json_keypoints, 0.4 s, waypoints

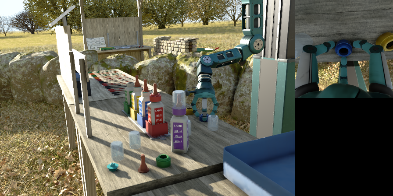R 337 41 825, -1 0 -100, -55 -84 1, 56, tips 0 -36 152, 32 18 153, -31 18 153. Base. Camera 1011 1094 1250, -34 -90 -26, -93 36 -5
{"arm": {"points": [337.9, 41.8, 944.5, 358.0, 73.1, 824.2, 316.2, 9.4, 824.8], "thumb": [0.0, -36.4, 152.4], "index": [32.0, 18.5, 152.6], "middle": [-31.1, 17.9, 152.9]}, "base": [0.0, 0.0, 0.000]}

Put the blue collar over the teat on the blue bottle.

{"arm": {"points": [338.2, 41.7, 939.0, 351.2, 62.0, 818.8, 324.0, 20.5, 819.1], "thumb": [0.0, -29.5, 152.4], "index": [23.3, 13.3, 152.6], "middle": [-24.4, 14.0, 152.9]}, "base": [0.2, 0.0, 0.000]}
